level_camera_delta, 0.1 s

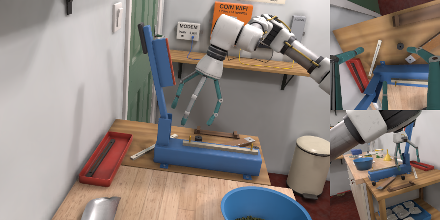R 111 444 1021, -29 95 -7, 65 15 -75, 133, tips 0 -72 200, 64 37 200, -63 36 200. Camera 545, 3 39 92, 100 -8 0

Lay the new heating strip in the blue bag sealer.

R487514507504495491480t500512500i491494500m510494500
